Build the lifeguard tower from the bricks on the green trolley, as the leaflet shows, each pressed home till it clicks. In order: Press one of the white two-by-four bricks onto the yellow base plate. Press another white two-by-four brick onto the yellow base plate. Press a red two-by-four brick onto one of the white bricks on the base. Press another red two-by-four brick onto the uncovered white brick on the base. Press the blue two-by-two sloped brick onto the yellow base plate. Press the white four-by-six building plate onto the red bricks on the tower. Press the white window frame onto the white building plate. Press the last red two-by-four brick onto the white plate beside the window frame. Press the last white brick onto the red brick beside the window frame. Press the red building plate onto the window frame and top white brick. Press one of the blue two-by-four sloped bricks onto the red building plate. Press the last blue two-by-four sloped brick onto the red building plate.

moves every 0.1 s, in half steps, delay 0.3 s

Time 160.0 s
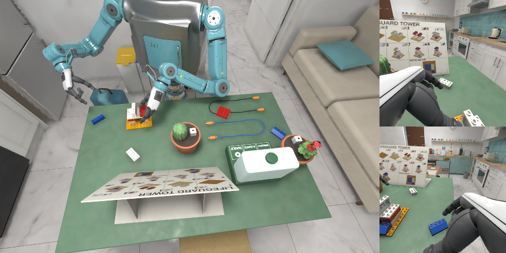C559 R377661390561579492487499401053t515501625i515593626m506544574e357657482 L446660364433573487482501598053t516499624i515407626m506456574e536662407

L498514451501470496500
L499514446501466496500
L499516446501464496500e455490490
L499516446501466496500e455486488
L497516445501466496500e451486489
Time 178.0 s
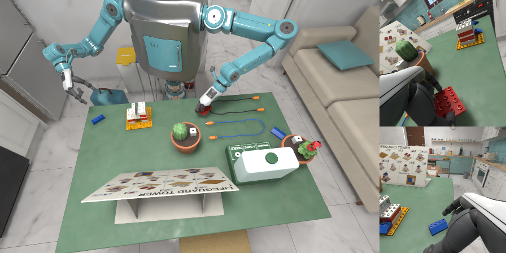C559 R377661390561579492487499401053t515501625i515593626m506544574e357657482 L514674383486598513567500574034t516487614i515420615m507456567e600606431

L414480492499520502500t501488498i502512497
L414480492500520503500
L414482492502522501500t501486497i502513497m500499499
L414480492500522500500
L412480492500522500500
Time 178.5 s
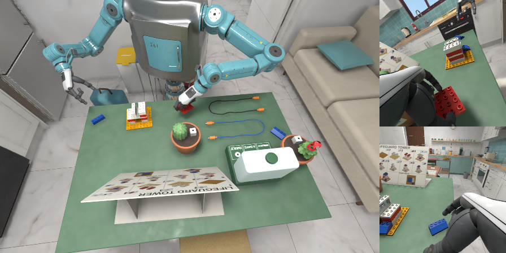C559 R377661390561579492487499401053t515501625i515593626m506544574e357657482 L491668381488598516580500559034t516487614i516420615m507456565e588621412

L413480494502522501500
L414482492502522501500
L416482491502520501500
L414480492500520500500m500500499
L412480492499522502500e411490463
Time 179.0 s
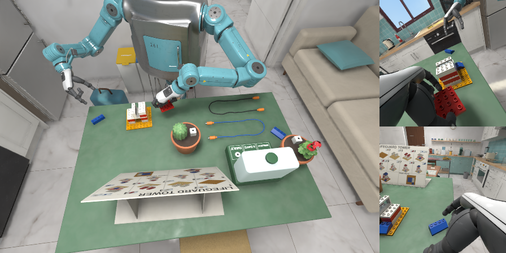C559 R377661390561579492487499401053t515501625i515593626m506544574e357657482 L469663379492598519591499542035t516487614i516420615m507455564e567629395

L414484492500522503500
L424490493502518501500
L437498496500514500500
L460510497499510502500
L480518499
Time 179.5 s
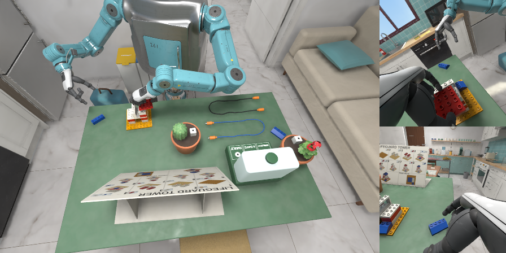C559 R377661390561579492487499401053t515501625i515593626m506544574e357657482 L446659377495597522597500523035t516487614i516420615m507455563e543628384

hold
L498504499500500500500
hold
hold
hold
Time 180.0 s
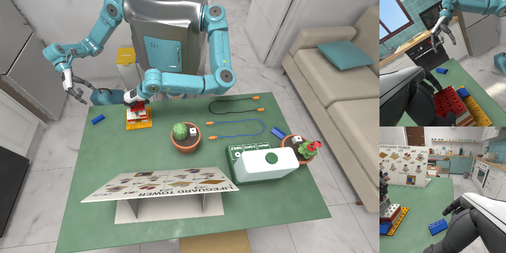C559 R377661390561579492488499401053t515501625i515593626m506544574e357657482 L438661377496597522599500517035t516487614i516420615m507455563e533628383

L500484500
L500470500502500501500
L500470500510502504500
L500482497519502503500
L500498497521502503500
L498514499520502501500
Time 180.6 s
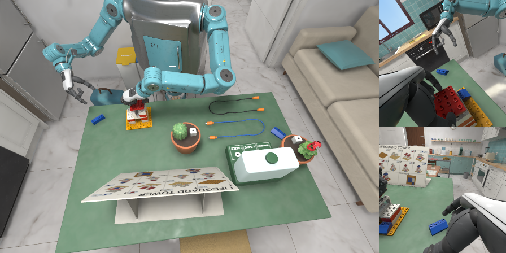C559 R377661390561579492487499401053t515501625i515593626m506544574e357657482 L438658376496597522599500517035t516487614i516420615m507455563e533627382

L498522499513500500500
L500524500
L500516500
hold
L500500500
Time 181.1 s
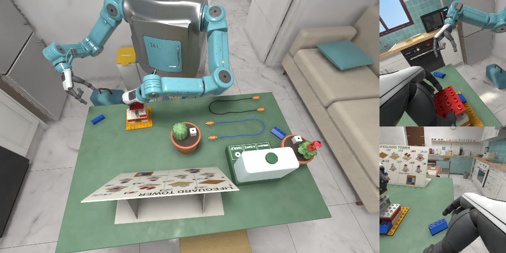C559 R377661390561579492487499401053t515501625i515593626m506544574e357657482 L438658377495592538599499515035t516487614i516420615m507455563e531629383

hold
hold
L501506498502500501500
L503512500
L503514500
L500512500499500502500
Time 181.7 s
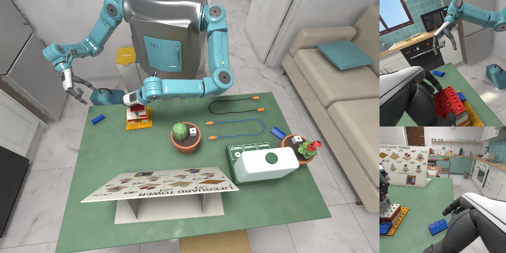C559 R377661390561579492487499401053t515501625i515593626m506544574e357657482 L438660377495592538599499516035t516487614i516420615m507455563e531630383

L500510500
L500510500
L500510500
hold
hold
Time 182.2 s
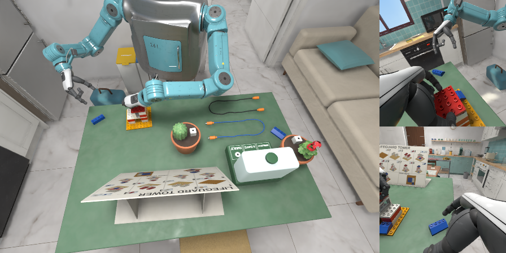C559 R377660390561579492487499401053t515501625i515593626m506544574e357657482 L438662377493592538599501516035t516487614i516420615m507455563e532632384

Lt501479496i502521494
L500510500501500498500t501475494i502524492
L500516500501500496500
L500520500502500494500
L500526500502500491500i503524492
L502532501501500490500
L503536500501498490500
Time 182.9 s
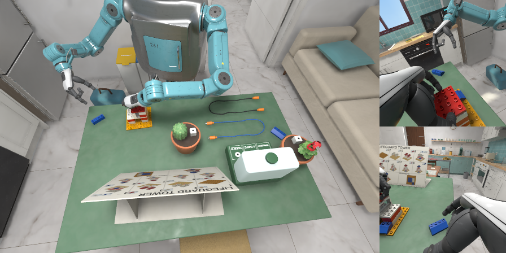C559 R377660391561579492487499401053t515501625i515593626m506544574e357657482 L438663377494592538599500515035t516488614i516420614m507455563e531632384

L504536501502498491500
L504536501
L506536502501500498500
L506536502500500503500
L506536502499500507500
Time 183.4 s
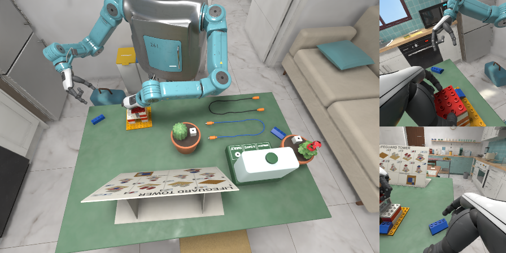C559 R377660391561579492487499401053t515501625i515593626m506544574e357657482 L438664376498592539599496516036t517489614i517421613m507455563e529631384

L506536502499500510500
L506536502499498510500
hold
L503536503500500503500
hold
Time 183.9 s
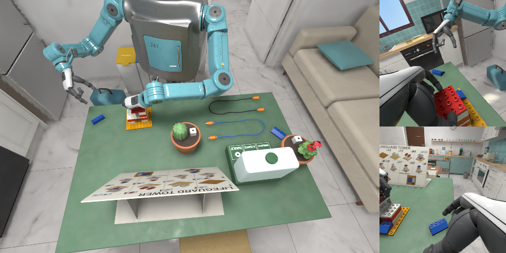C559 R377660391561579492488499401053t515501625i515593626m506544574e357657482 L438664376491592538599503515036t518489612i517421614m507455563e531634385

hold
L502524501501498496500t499480497i501518495
L502512501502498491500t499493500i500506499e497492497
L502504501502500491500t500501500i500500501e497486495
L502498501501500493500t501502502i500499503
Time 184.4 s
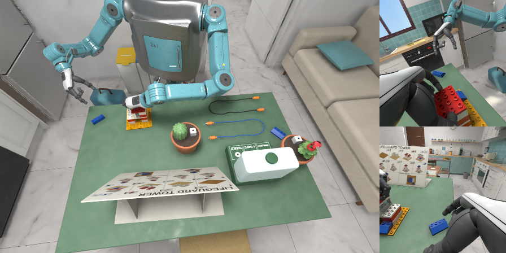C559 R377660391561579492487499401053t515501625i515593626m506544574e357657482 L438664376489592537599506515036t519489612i517420614m507455563e533635385

L502492501t501503504i500498505
L500486503i500497505
L502476501t501503506i501499506
L500472500t500503505i500497504m500501503
L500480500t498502503i499497502m500501507
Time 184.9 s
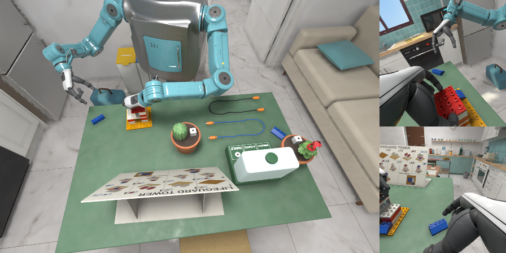C559 R377660390561579492487499401053t515501625i515593626m506544574e357657482 L438663377494592538599500515039t519491615i517418618m507455563e532632384

Lt497500501i498496500m500502507
Lt497500500m500501507
Lm500500505
hold
Lt499501501i499499501
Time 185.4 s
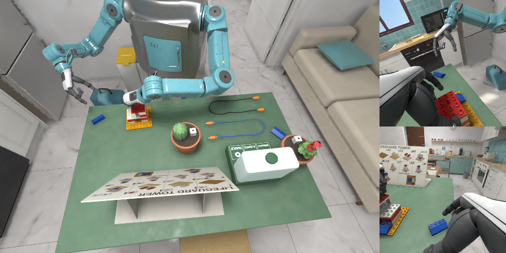C559 R377660390561579492487499401053t515501625i515593626m506544574e357657482 L438658377494592538599500515043t517493620i516414622m507457570e532629383

Lt500504502i500494502
Lt500511504i500488503
Lt502515502i500485501
Lt500514501i500492501
Li500494499
Lt498504499
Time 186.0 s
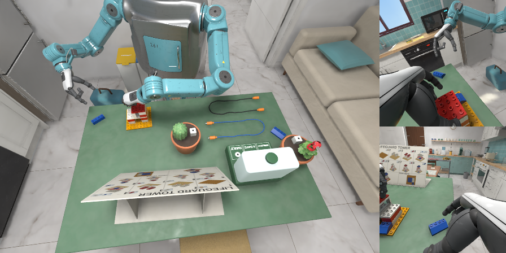C559 R377660390561579492487499401053t515501625i515593626m506544574e357657482 L438658377494592538599500515052t516498623i515406624m507456574e532630383

Lt499501500
hold
hold
hold
Le496512505
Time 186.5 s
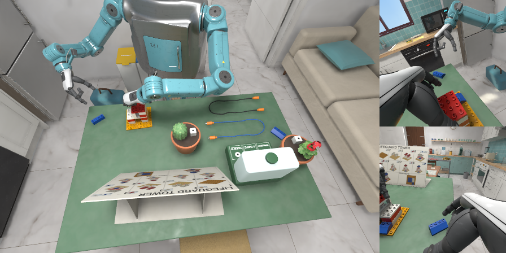C559 R377660390561579492487499401053t515501625i515593626m506544574e357657482 L438658377494592538599500515071t515512623i515396624m507456574e532630383

Le488528511
Le481540516
Le477544520
Le475542520
hold
